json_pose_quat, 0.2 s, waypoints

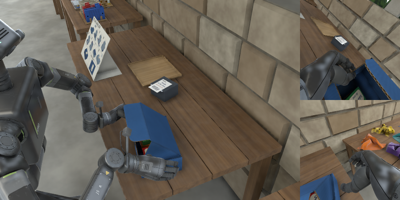R 513 -171 170, 48 55 -68, 81 -58 9, 70, tips 15 4 124, 21 90 125, 4 89 125, -13 90 121, -27 91 108. L 449 164 128, 93 -26 -26, -27 -96 0, 0, tips 19 -37 124, 25 -51 125, 5 -51 124, -12 -50 120, -26 -48 109. Base. Camera 406 -831 973, 8 79 -61, 99 -15 -6
{"right": {"position": [0.513, -0.171, 0.170], "rotation": [0.144, -0.809, -0.432, -0.372], "gripper": 0.070, "thumb": [0.015, 0.004, 0.124], "index": [0.021, 0.090, 0.125], "middle": [0.004, 0.089, 0.125], "ring": [-0.013, 0.090, 0.121], "little": [-0.027, 0.091, 0.108]}, "left": {"position": [0.449, 0.164, 0.128], "rotation": [0.082, 0.787, -0.110, 0.602], "gripper": 0.000, "thumb": [0.019, -0.037, 0.124], "index": [0.025, -0.051, 0.125], "middle": [0.005, -0.051, 0.124], "ring": [-0.012, -0.050, 0.120], "little": [-0.026, -0.048, 0.109]}, "base": [0.000, 0.000, 0.000]}

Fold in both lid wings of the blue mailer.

{"right": {"position": [0.521, -0.151, 0.215], "rotation": [0.132, -0.798, -0.541, -0.230], "gripper": 0.071, "middle": [0.004, 0.090, 0.125]}, "left": {"position": [0.450, 0.163, 0.127], "rotation": [0.084, 0.785, -0.112, 0.603], "thumb": [0.016, -0.055, 0.117], "index": [0.020, -0.036, 0.118], "middle": [0.005, -0.048, 0.123], "little": [-0.027, -0.049, 0.109]}}
